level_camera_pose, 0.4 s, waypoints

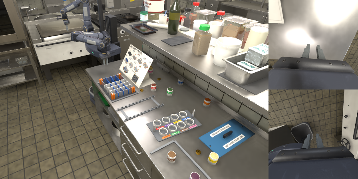R -874 756 2372, 0 100 0, -39 0 92, 18. L -314 932 1760, 0 100 0, -87 0 -50, 23. Base. Camera 1009, 0 59 81, 100 0 0
R282689843500600500461500592018 L421733690500600500413500450023 B500500500

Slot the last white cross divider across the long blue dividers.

B406502500
